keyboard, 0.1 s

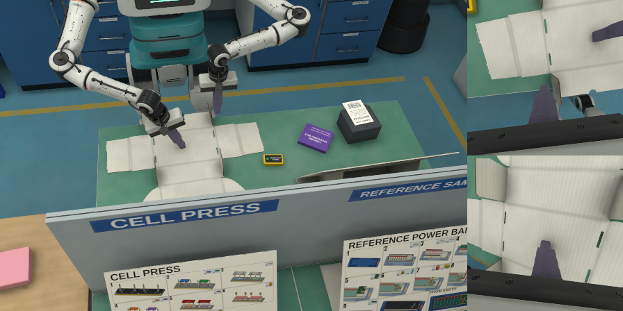R -150 1256 970, 34 94 7, -92 34 -20, 0. L -23 1206 1100, -2 100 -1, -98 -2 -19, 0. Base. Camera 1272, 3 81 59, 100 -3 0

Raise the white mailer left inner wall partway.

L> d22 s3
